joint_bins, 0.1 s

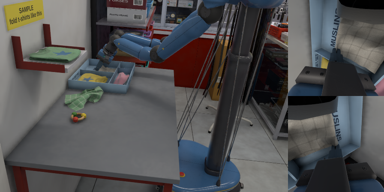R joints -7 36 65 3 -70 -93, 747 -116 868, 50 12 -86, 85 14 51, 2. L joints -22 38 60 -15 -71 -58, 726 11 868, 51 5 -86, -85 -14 -51, 2. Torso joints 646. Base. Camera 85 1468 1443, 19 -88 -43, -97 -25 7

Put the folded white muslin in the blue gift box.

128 134 116 128 133 128 0 129 134 116 129 134 128 0 128 128 128 128
